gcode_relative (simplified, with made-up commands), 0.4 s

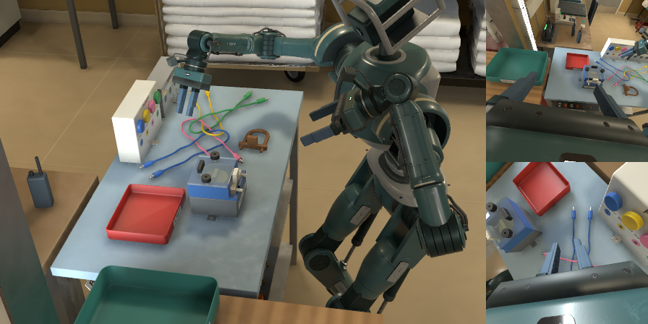R 524 -274 170, 38 40 -84, 63 -77 -8, 28. L 315 252 402, 78 -35 -51, -47 -88 -12, 110. Base. Camera 718 1364 1189, -17 -78 -60, -97 25 -4

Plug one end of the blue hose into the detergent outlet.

T1 G91 G1 X32.2 Y-25.2 Z-73.5 A-7.9 B4.6 C-10.6 S28.4
